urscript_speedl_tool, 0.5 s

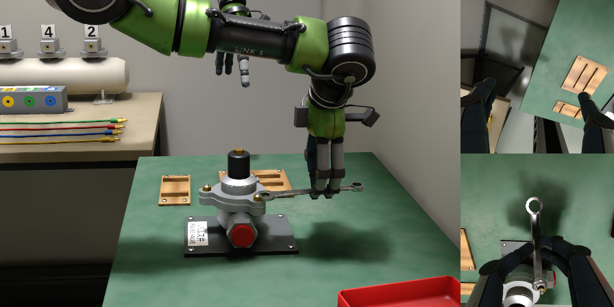R 141 359 905, -2 100 -1, 20 0 -98, 7, tips 0 -13 144, 12 11 146, -12 10 146. L 8 265 1349, 0 100 -1, 32 -1 -95, 126, tips 0 75 145, 12 -73 147, -12 -74 147. Base. Camera 457, 0 32 95, 100 0 0

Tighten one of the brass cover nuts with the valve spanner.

speedl(in_tool([-0.015, -0.001, 0.000, 0.00, 0.00, 0.00]), a=5) # right
rq_move(255) # right
set_thumb([0.000, -0.002, 0.001]) # right
set_index([0.000, 0.002, 0.002]) # right
set_middle([0.000, 0.000, 0.000]) # right
speedl(in_tool([0.000, 0.000, 0.000, 0.00, 0.00, 0.00]), a=5) # left
rq_move(0) # left
set_thumb([0.000, 0.000, 0.000]) # left
set_index([0.000, 0.000, 0.000]) # left
set_middle([0.000, 0.000, 0.000]) # left
set_base([0.000, 0.000, 0.000])
